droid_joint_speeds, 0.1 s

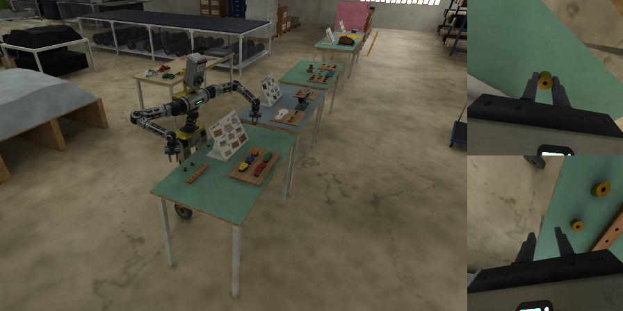R joints 84 114 -109 131 -104 70 70, 206 -432 84, 0 0 -100, 77 63 0, 39. L joints 87 82 -105 97 -93 73 139, 381 459 89, 0 0 -100, 84 54 0, 26. Torso joints 487. Base. Camera 1600 -1678 1313, -47 69 -54, 82 57 1

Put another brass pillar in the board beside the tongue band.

[0.00, 0.02, 0.00, -0.01, 0.01, -0.02, -0.03, 0.65, 0.01, 0.01, 0.00, 0.03, -0.01, 0.01, 0.02, 0.86, 0.000, 0.055, 0.002, 0.31]
